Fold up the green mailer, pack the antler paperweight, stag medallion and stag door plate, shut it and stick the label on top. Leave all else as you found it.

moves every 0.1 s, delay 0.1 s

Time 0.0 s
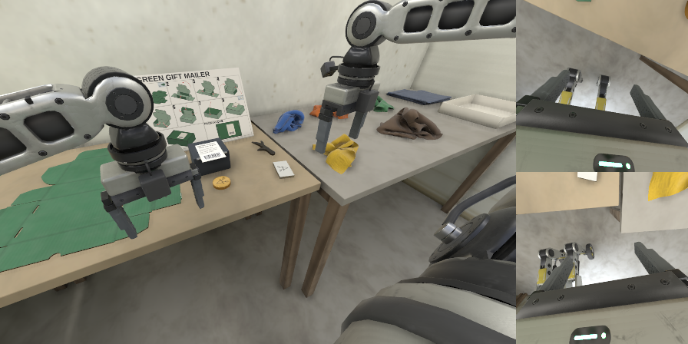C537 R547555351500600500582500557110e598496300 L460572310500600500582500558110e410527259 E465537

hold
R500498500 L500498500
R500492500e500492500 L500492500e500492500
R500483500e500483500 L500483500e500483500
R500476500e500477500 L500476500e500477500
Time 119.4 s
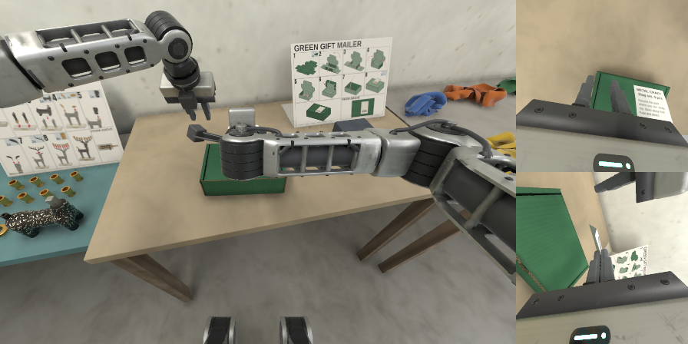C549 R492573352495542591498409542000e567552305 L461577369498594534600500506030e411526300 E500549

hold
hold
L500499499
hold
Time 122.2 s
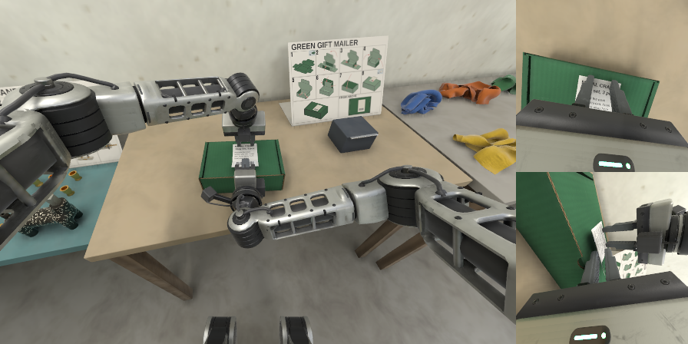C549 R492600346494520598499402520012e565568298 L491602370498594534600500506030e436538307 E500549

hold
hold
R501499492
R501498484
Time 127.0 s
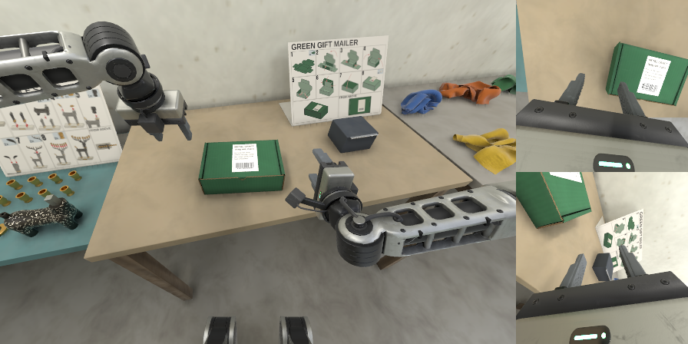C549 R536586333494526596498403526060e608551285 L450577346498594534600500506060e392525285 E500549

hold
hold
hold
hold
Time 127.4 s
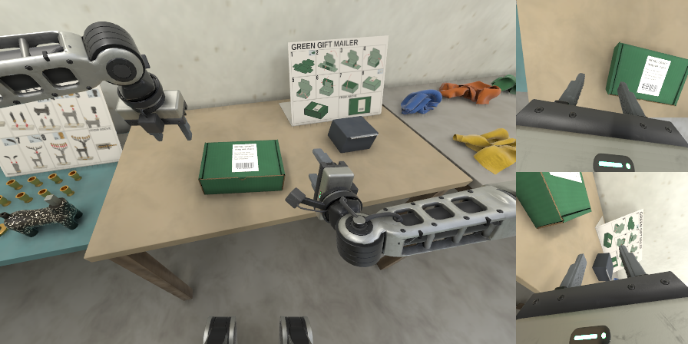C549 R536586333494526596498403526060e608551285 L450577346498594534600500506060e392525285 E500549

done
